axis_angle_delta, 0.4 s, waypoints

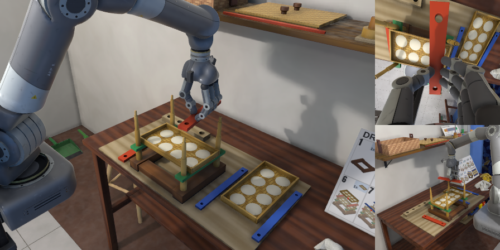R 565 -180 300, 1 0 -100, 16 -99 0, 12, tips 0 -19 176, 30 17 178, 0 17 178, -30 16 178. Camera -133 -742 786, 64 56 -52, 66 -75 2

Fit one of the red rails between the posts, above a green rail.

position: -4.0 -3.7 0.2; rotation: 0.03 0.03 -1.00 10.5; gripper: 0.0; thumb: 0.0 1.6 -0.7; index: 0.0 -0.7 -0.3; middle: 0.0 -0.8 -0.3; ring: 0.0 -0.8 -0.3
